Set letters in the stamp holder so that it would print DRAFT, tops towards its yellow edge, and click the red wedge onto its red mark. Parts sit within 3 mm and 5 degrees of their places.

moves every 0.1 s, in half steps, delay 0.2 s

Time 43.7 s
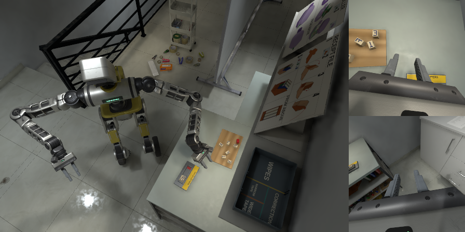C558 R357802343548557433418500442035e273771423 L541834372548581466442500418042e520795463

L523502528499462496500
L523504528500462496500
L523504528500464496500
L521506528499464496500
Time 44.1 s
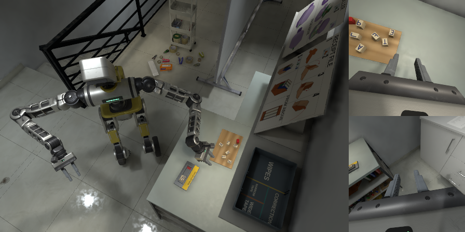C558 R357802343548557433418500442035e273771423 L546835378558579480467500405042e519797461

L521506528498462494500
L520506529500462494503e499494485
L518506532502464493500e505480485
L519504533502464493500e505478485
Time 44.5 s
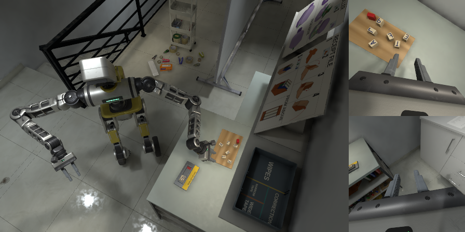C558 R357802343548557433418500442035e273771423 L551836384564576497495500400045e519797458

L519506533502464493500e503482484
L518506532502464493500e502482482
L517508532502464493500e500484483
L517508532503464490500e499484479
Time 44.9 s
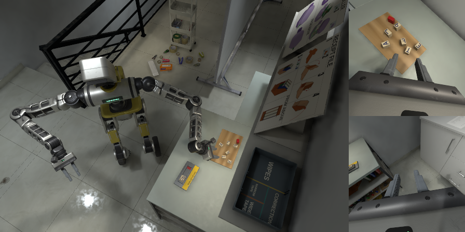C558 R357802343548557433418500442035e273771423 L555837391567573516523500403045e519793455

L515508533503464492500e498484477
L513506534503464492500e497486475
L512508532505464492500e494486472
L512508532505466492500e493490475
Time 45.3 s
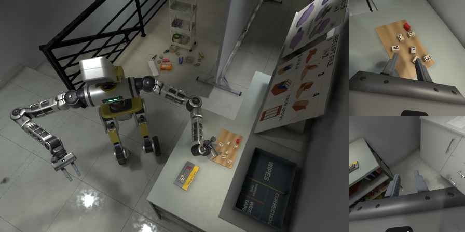C558 R357802343548557433418500442035e273771423 L559839399564568536548500413045e519790450

L511508530506468493500e491494476
L508506527505472496500e491496478
L505504519503480497500e494498485
L502502512503488497500e496498489
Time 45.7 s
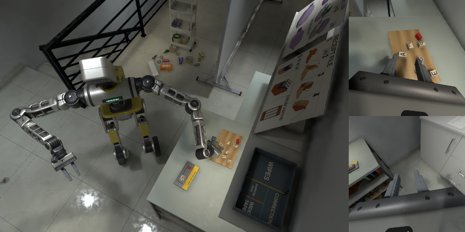C558 R357802343548557433418500442035e273771423 L561840405557563553568500427045e517788445

hold
hold
L500502500500500500500
hold
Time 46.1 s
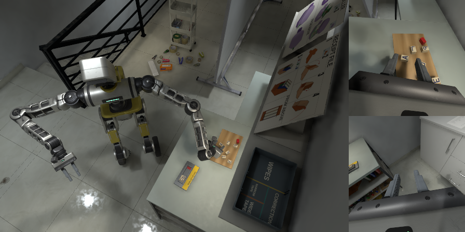C558 R357802343548557433418500442035e273771423 L561841407554561557572500431045e517788443

hold
L508512510500500500497
L516524520500500500494
L520530524
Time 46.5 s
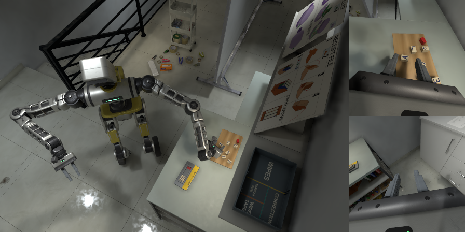C558 R357802343548557433418500442035e273771423 L562842408554561557572500431042e517788444

L519528521
L515526516
L508522510
L504522505
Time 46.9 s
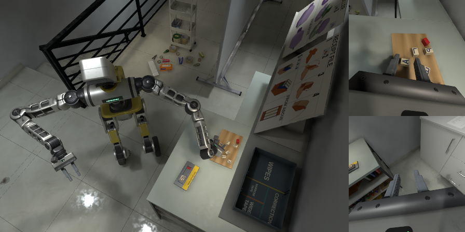C558 R357802343548557433418500442035e273771423 L566848412554561557572500431039e517790446

L503520503
L503512501
hold
hold
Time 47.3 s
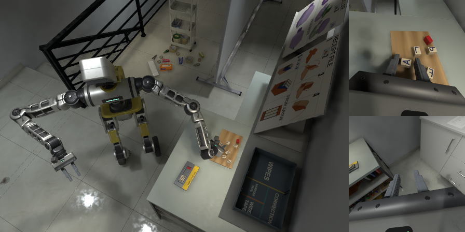C558 R357802343548557433418500442035e273771423 L567852413554561557572500431039e516792445

L500500500498500501461
hold
hold
hold
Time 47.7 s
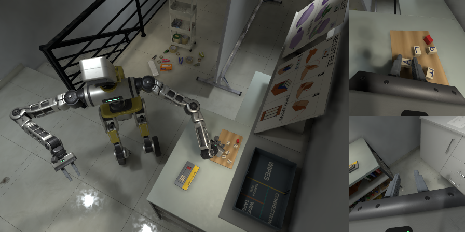C558 R357802343548557433418500442035e273771423 L567852413554562557572500431025e516792446

L500496500
L500476500
L501454497500502500500
L503448484498510501500
L505456468497518503500
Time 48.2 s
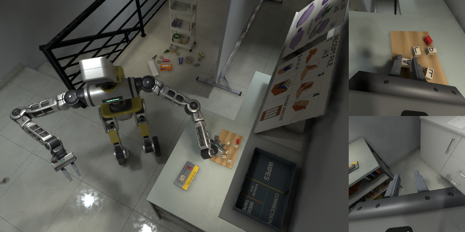C558 R357802343548557433418500442035e273771423 L567848413554562557572500431025e518789447

L508470454496528506500
L511484444495534508500
L512490442495536508500
L509490439493536509500
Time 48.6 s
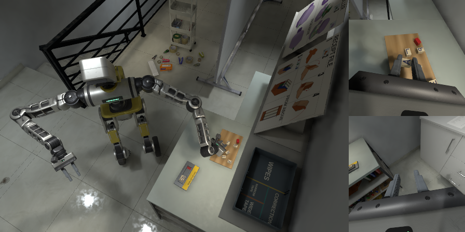C558 R357802343548557433418500442035e273771423 L568840405561565545560500420025e519786448

L509490439493536509500
L510490441495536508500
L508492441497536510500
L507490440497536510500
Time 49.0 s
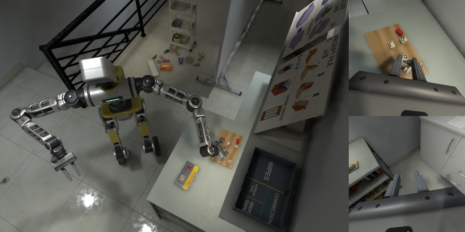C558 R357802343548557433418500442035e273771423 L570838392565571525536500407025e519784447

L507490440497536510500
L506492442498538511500
L503492445499538509500
L498492449498536507500
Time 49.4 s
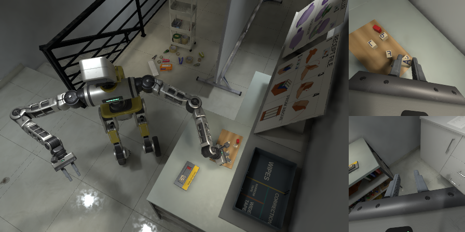C558 R357802343548557433418500442035e273771423 L572836379564577506510500400025e518783444

L493494453500536506500
L490494457500538506500
L485496461500538504500
L482498468501538502500
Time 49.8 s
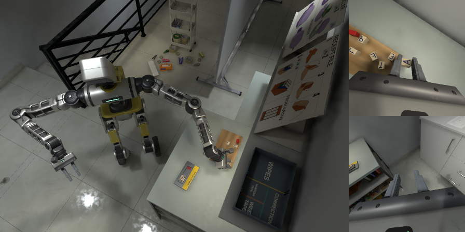C558 R357802343548557433418500442035e273771423 L571835368559580489481500402025e518782443

L477500472501538502500
L475500473501536502500
L472500476500536500500
L469502480499538498500
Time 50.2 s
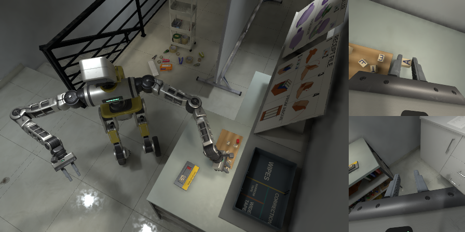C558 R357802343548557433418500442035e273771423 L567834361551581473454500411025e519782445

L466502483497538499500
L465504486497538499500
L463504486497538499500
L460504490497536499500
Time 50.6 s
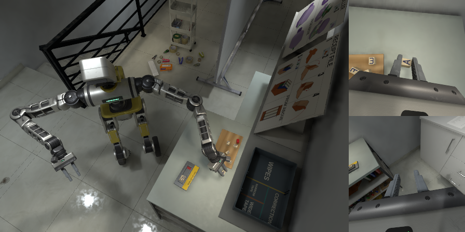C558 R357802343548557433418500442035e273771423 L560834357543581459431500428025e521782450

L456504491497536497500
L455504494497538497500
L454506496495538498500
L454506496493536498500
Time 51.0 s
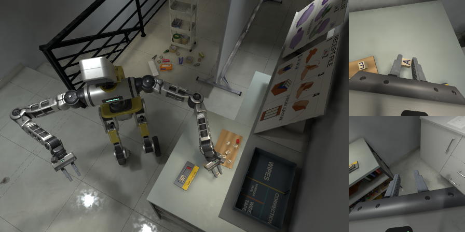C558 R357802343548557433418500442035e273771423 L550835354531579447413500450025e522782455

L451508500493536498500
L449506500493538498500e506494521
L446508504493538498500
L444508504494536500500
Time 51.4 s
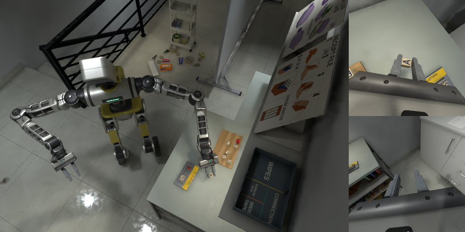C558 R357802343548557433418500442035e273771423 L540837354516576436403500476025e523782460

L445508506492536501500
L443508507492538501500
L442508509492538501500
L442508511490536502500
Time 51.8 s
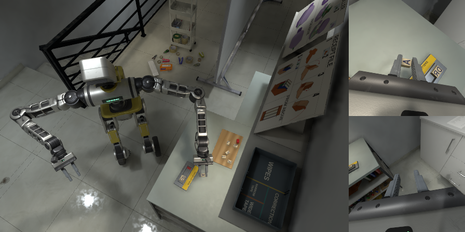C558 R357802343548557433418500442035e273771423 L528838355497572430400500504025e524783464

L440510512490536502500
L438510513490538502500
L439510515491536504500
L444508515493532503500
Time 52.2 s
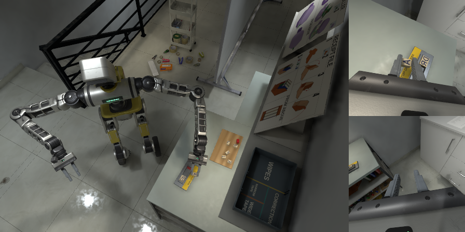C558 R357802343548557433418500442035e273771423 L515840357477566429405500531025e524785466

L457506510493524503500
L471504507495518504500
L485502506
hold
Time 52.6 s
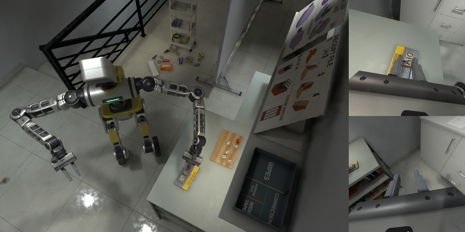C558 R357802343548557433418500442035e273771423 L504842360461562432414500550025e523788467

hold
hold
L504512499
L504522500502500499500
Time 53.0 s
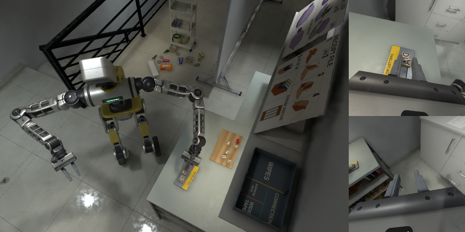C558 R357802343548557433418500442035e273771423 L503842360458561433415500552025e523788467

L502526499
L500524500
L500520500
L500518500
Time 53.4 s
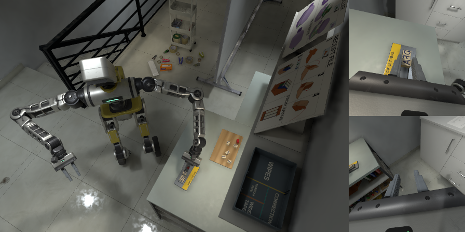C558 R357802343548557433418500442035e273771423 L503847360459562433415500553025e522790466

L499516498
L499516498
L499512496
L498506494
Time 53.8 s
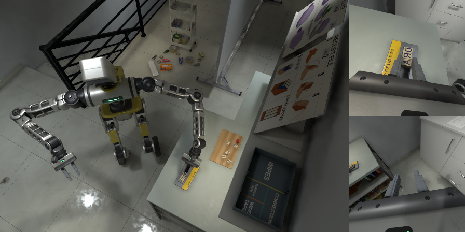C558 R357802343548557433418500442035e273771423 L503850360459562433415500552025e522792465

hold
hold
hold
L499506496500500500511
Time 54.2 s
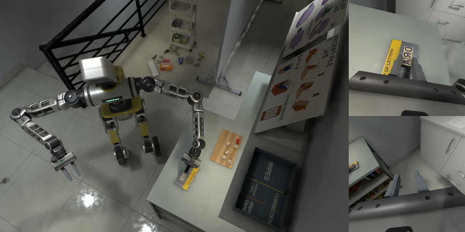C558 R357802343548557433418500442035e273771423 L503851360459562433415500552025e522793464

hold
hold
hold
L501492502
L501470502
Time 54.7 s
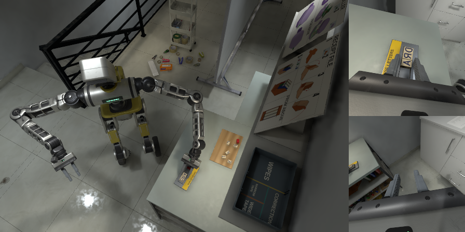C558 R357802343548557433418500442035e273771423 L503851359459562433415500553036e521793464

L507452508500496500500
L517452521498488501500
L530464540496480501500
L542478555496472501500
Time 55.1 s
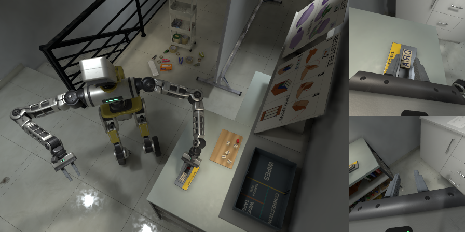C558 R357802343548557433418500442035e273771423 L504844361460562432414500550036e524788468

L551486562494466502497
L555490565494464502500
L558492563496464501500
L564494557496464501500
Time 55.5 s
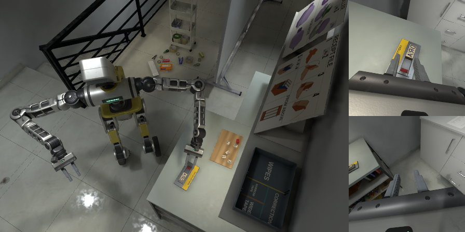C558 R357802343548557433418500442035e273771423 L514839373476559422404500530033e525777483

L572500550496466500500
L577504544497466499500
L577504539500466500500
L576506535500468500500
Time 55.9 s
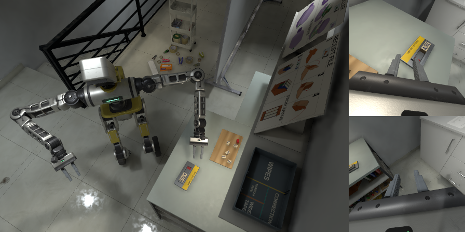C558 R357802343548557433418500442035e273771423 L528839385498556417400501503033e524768491

L576508531500470500500
L577508528500470500500
L577510528502470499500
L576512527502470499500
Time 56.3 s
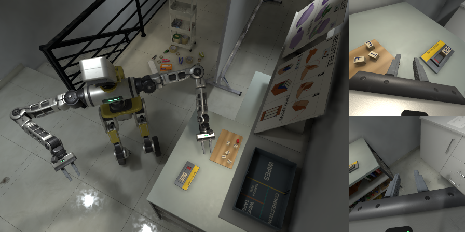C558 R357802343548557433418500442035e273771423 L545840392517556419402500479033e524764492

L576512525502472499500
L574512521500472500500
L567510519500474500500
L553510516503480501500
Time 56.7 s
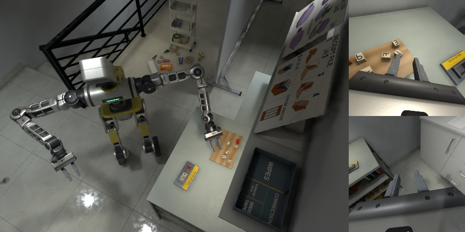C558 R357802343548557433418500442035e273771423 L562842398534557425409501459033e524765491

L534506511503488501500
hold
L503500501
hold
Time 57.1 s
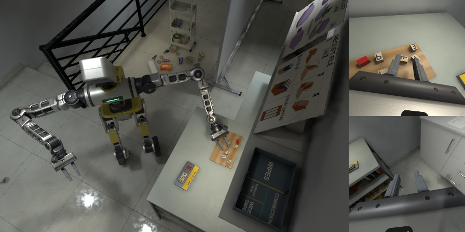C558 R357802343548557433418500442035e273771423 L572844401543558431415500447033e525767489

hold
L508510488
L516522479497498499500
L513526482
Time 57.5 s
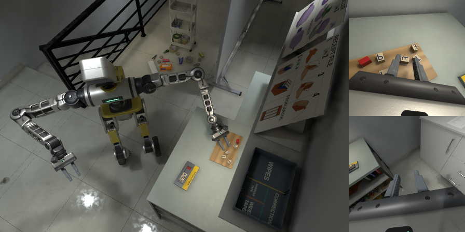C558 R357802343548557433418500442035e273771423 L572845400543557431415501447033e525768489

L508522488
L506520493
L502520495
L501512497
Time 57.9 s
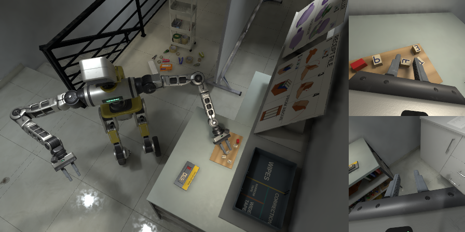C558 R357802343548557433418500442035e273771423 L575850397544557430416500446033e525776487

hold
hold
hold
L500500500500500500467
hold
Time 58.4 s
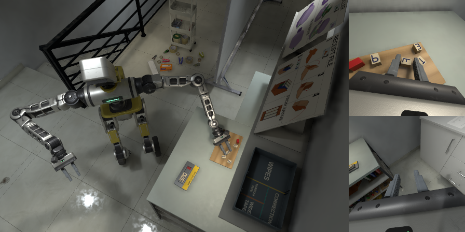C558 R357802343548557433418500442035e273771423 L575852396544557430416500446033e525778487

hold
hold
L499488498
L499464498
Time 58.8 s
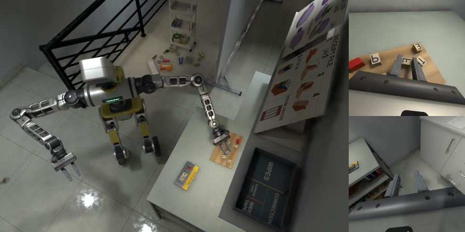C558 R357802343548557433418500442035e273771423 L575852396544557430416500447025e525778487

L489448498500504500500
L466450496501512502500
L441462490501522502500
L416476487500530500500
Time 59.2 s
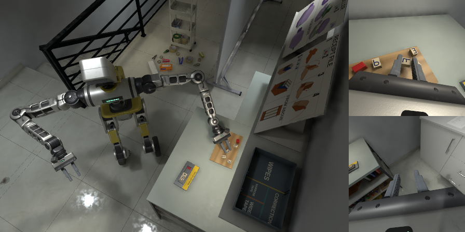C558 R357802343548557433418500442035e273771423 L571842396541557429413500450025e525769489

L400486485500536500500
L397488481500538500500
L400492478501538502500
L406496472499540503500
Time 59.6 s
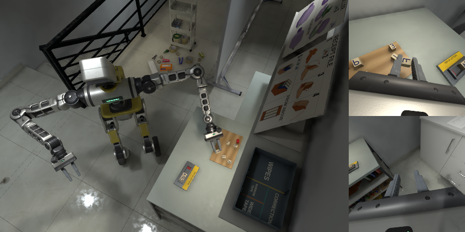C558 R357802343548557433418500442035e273771423 L551838393522557421404501473025e524764492

L414500464498540501500
L418500458500538500500
L423504456500538500500
L429506454500536500500
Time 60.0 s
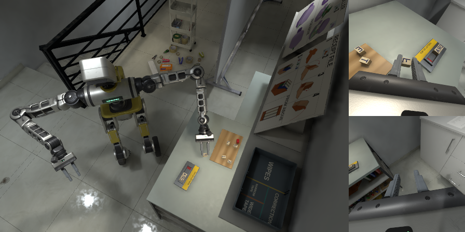C558 R357802343548557433418500442035e273771423 L532838385498557418400500502025e524767491

L434506450500536500500
L438510449500536500500e499566464
L440510448500536500500e494574457
L445514452501534502500e490568452
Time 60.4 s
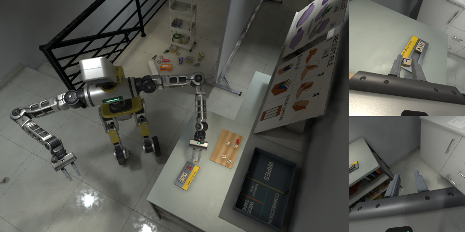C558 R357802343548557433418500442035e273771423 L517839375475557421405500530025e525779484

L455508455500530500500
L466508466500522500500
L479504478500514500500
hold
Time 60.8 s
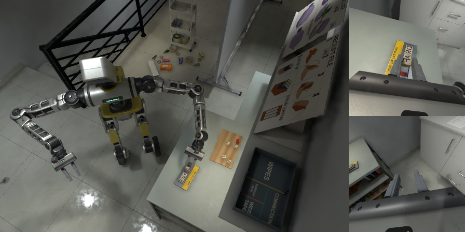C558 R357802343548557433418500442035e273771423 L507842365458557429414499550025e523791473

L497500499
hold
hold
L503510503
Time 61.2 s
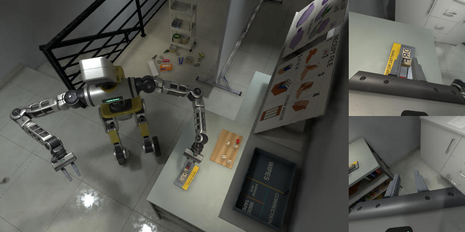C558 R357802343548557433418500442035e273771423 L505842364457557430415499553025e522792472

L504518505499500498500
L501520504
L500518500
L500518500
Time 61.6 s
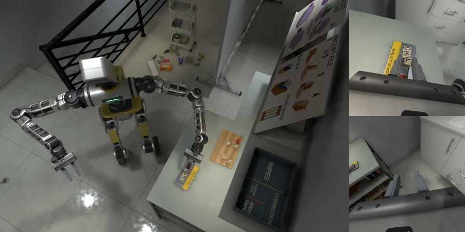C558 R357802343548557433418500442035e273771423 L506845365457557430415500553025e522793472

L500518500
L500516500
L500514500
L499510498
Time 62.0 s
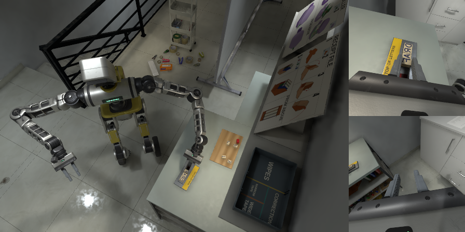C558 R357802343548557433418500442035e273771423 L506849365457557430415500553025e521796472

L498508494
L496506495
L498504494
L499504496
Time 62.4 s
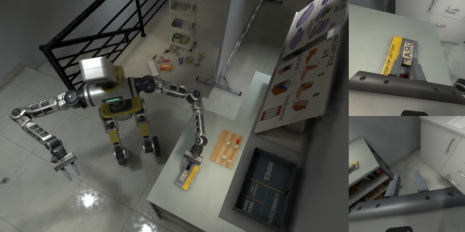C558 R357802343548557433418500442035e273771423 L505851364457557430415500553025e521797471

hold
hold
L499504498500500500511
hold
hold
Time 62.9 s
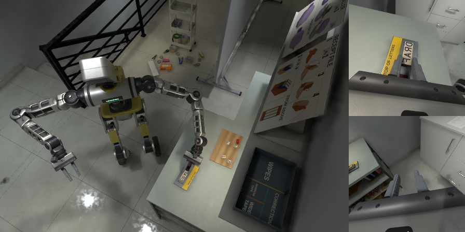C558 R357802343548557433418500442035e273771423 L505851364457557430415500553025e521797470

hold
L500490500
L500470500
R497500486500504500500 L499448498500498500500
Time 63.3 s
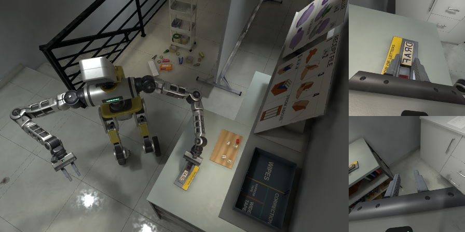C558 R357802343548557433418500442035e273771423 L505850364457557430415500553036e521797470

R490500463500510500500 L497438493500494500500
R483502438500518500500 L494430483500490500500
R476504415501528502500 L490420474500484500500
R471504402501534502503 L484412476500478500500
